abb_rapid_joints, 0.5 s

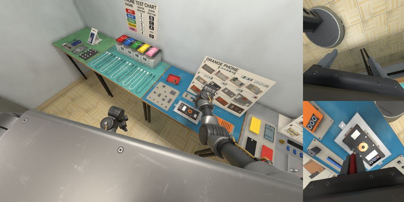R joints 32 -4 -5 56 28 -88 -59, 597 -236 94, 0 0 -100, -60 80 -1, 16. L joints -14 -7 17 110 -25 -96 -46, 309 288 63, 0 0 -100, 80 60 0, 94. Torso joints 946. Base. Camera 115 18 842, 50 13 -86, 26 -97 0
T_ROB_R: MoveAbsJ [31.9,-3.9,-4.8,56.1,27.9,-87.8,-58.9], vmax, fine, tool0;
T_ROB_R: g_MoveTo 16.0;
T_ROB_L: MoveAbsJ [-13.7,-6.9,17.0,110.3,-25.2,-95.6,-45.9], vmax, fine, tool0;
T_ROB_L: g_MoveTo 94.2;
Set_torso [945.6];
Set_base [0.0,0.0,0.0];

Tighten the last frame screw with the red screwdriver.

T_ROB_R: MoveAbsJ [37.0,-8.4,1.5,47.1,52.6,-80.5,-23.6], vmax, fine, tool0;
T_ROB_R: g_MoveTo 0.4;
T_ROB_L: MoveAbsJ [-13.6,-6.8,17.0,110.2,-25.2,-95.7,-45.9], vmax, fine, tool0;
Set_base [-0.1,0.0,0.0];
